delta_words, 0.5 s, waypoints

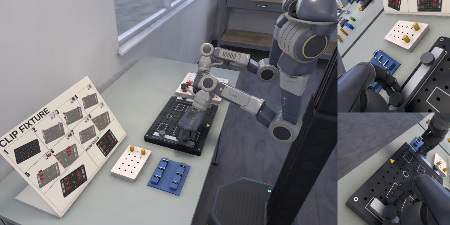R 178 673 1029, 0 100 0, -21 0 -98, 28, tips 15 25 124, 24 68 125, 6 68 125, -10 40 66, -21 39 60. L 74 675 749, -1 100 1, 67 0 75, 27, tips 15 -25 124, 24 -67 125, 6 -67 125, -10 -41 66, -21 -39 60. Base. Camera 709, 1 59 81, 100 -1 0

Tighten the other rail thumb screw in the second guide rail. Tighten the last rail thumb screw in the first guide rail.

R ccw 19 close 22t502514497i500492499m500491498r500500498l501500498 L right 1 near 2 ccw 19 close 23t502481495i499510498m500510497r500500498l500499498 B500500500
